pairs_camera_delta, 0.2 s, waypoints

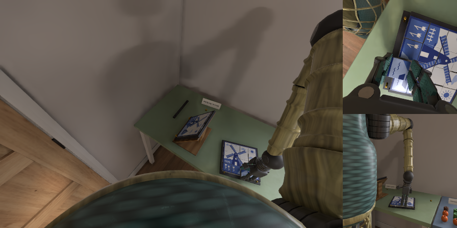R 423 338 805, -11 61 79, 29 -74 61, 49. Camera 883, 0 -64 -77

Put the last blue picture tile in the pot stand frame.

position x=-3 y=+1 z=+2 rotation rx=+0.5 ry=-0.4 rz=+0.3 grip=-6
